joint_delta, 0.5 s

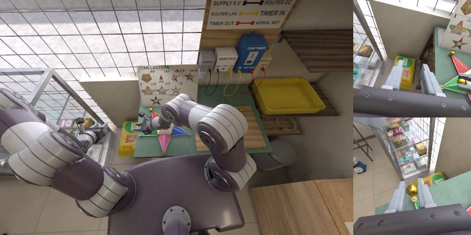R joints -32 34 74 54 132 42 15, 418 169 125, 29 77 -57, 94 -35 1, 25. L joints 43 37 27 124 -44 -57 173, 418 345 200, 78 -7 -62, -9 -100 0, 40. Torso joints 806. Base. Camera 8 -8 886, 50 -8 -86, -16 -99 0

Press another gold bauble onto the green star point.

R485650461401510506487493 L500500500500499500500500 B500500500
